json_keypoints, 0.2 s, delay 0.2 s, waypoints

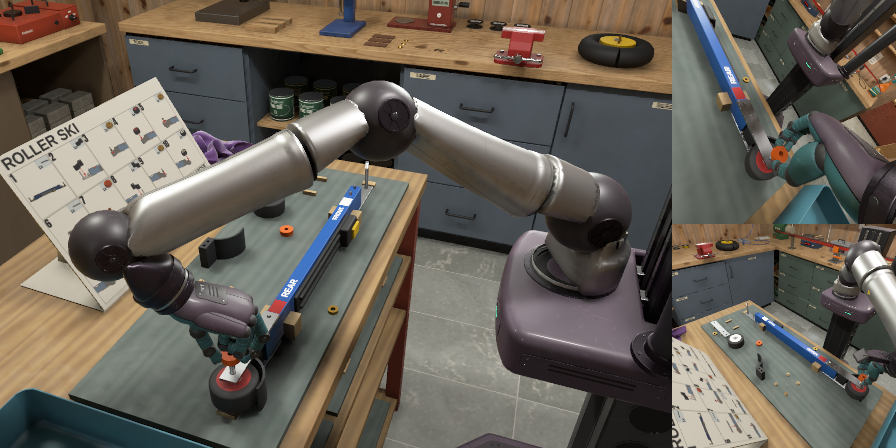R 486 319 111, 0 0 -100, -82 -57 0, 20, tips 15 29 124, 24 63 125, 7 64 125, -10 42 56, -22 42 51. Base. Camera 176 784 676, 27 -79 -55, -94 -33 1
{"arm": {"points": [485.3, 319.6, 230.8, 502.0, 330.8, 110.9, 469.3, 308.2, 110.8], "thumb": [15.5, 28.9, 124.0], "index": [24.4, 63.2, 125.3], "middle": [6.8, 64.0, 125.2], "ring": [-9.9, 42.2, 55.9], "little": [-22.1, 42.3, 50.9]}, "base": [0.0, 0.0, 0.000]}

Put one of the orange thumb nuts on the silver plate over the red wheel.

{"arm": {"points": [485.7, 320.3, 219.3, 496.0, 327.0, 99.3, 475.3, 313.0, 99.3], "thumb": [16.2, 43.1, 119.9], "index": [23.2, 56.8, 123.6], "middle": [6.3, 56.2, 122.2], "ring": [-10.0, 42.4, 55.8], "little": [-21.8, 42.3, 50.8]}, "base": [-0.1, 0.2, 0.000]}
